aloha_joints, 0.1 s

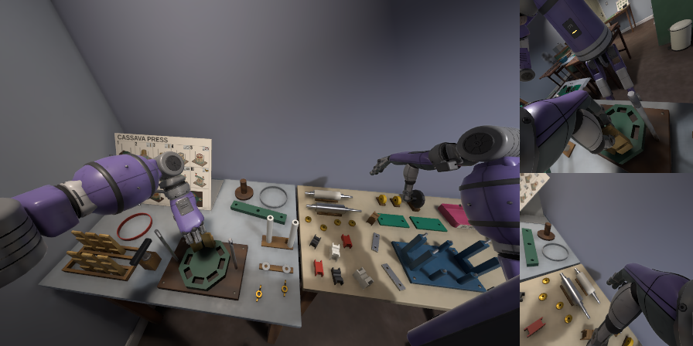R joints 15 48 40 105 59 -90 -13, 387 -512 239, 0 0 -100, 100 0 0, 96, tips 15 -12 123, 21 106 124, 4 106 125, -13 107 122. L joints 95 21 -96 62 115 -92 -121, 458 89 123, 1 1 -100, 94 34 2, 6, tips 15 -34 124, 24 -55 125, 6 -55 125, -10 -40 65. Torso joints 485. Base. Camera 139 -25 605, 73 -22 -65, -29 -96 0
[1.664, 0.362, -1.684, 1.088, 2.010, -1.612, -2.104, 0.06, 0.015, -0.034, 0.124, 0.024, -0.055, 0.125, 0.006, -0.055, 0.125, -0.010, -0.040, 0.065, 0.264, 0.843, 0.702, 1.829, 1.023, -1.571, -0.226, 1.00, 0.015, -0.012, 0.123, 0.021, 0.106, 0.124, 0.004, 0.106, 0.125, -0.013, 0.107, 0.122, 0.485, 0.000, 0.000, 0.000]

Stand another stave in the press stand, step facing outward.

[1.652, 0.355, -1.685, 1.074, 2.003, -1.607, -2.114, 0.05, 0.015, -0.035, 0.124, 0.023, -0.054, 0.126, 0.006, -0.055, 0.126, -0.010, -0.041, 0.065, 0.264, 0.843, 0.702, 1.829, 1.023, -1.571, -0.226, 1.00, 0.015, -0.012, 0.123, 0.021, 0.106, 0.124, 0.004, 0.106, 0.125, -0.013, 0.107, 0.122, 0.485, 0.000, 0.000, 0.000]
